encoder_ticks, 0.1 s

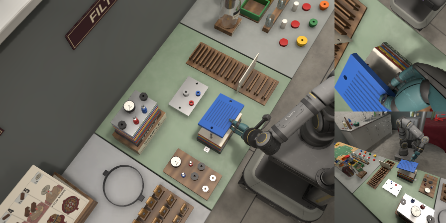R joints 52 11 117 122 -57 69 -82, 366 213 968, 96 -19 -18, -20 -5 -98, 6, tips 16 36 102, 17 56 107, 3 54 104. Torso joints 431. Base. Camera 220 682 2215, 28 -28 -92, -83 -56 -8
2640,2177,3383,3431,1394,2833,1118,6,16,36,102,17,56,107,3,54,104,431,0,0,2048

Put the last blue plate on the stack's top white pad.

2632,2163,3375,3435,1403,2819,1126,0,16,52,94,17,45,104,4,48,102,431,0,0,2048
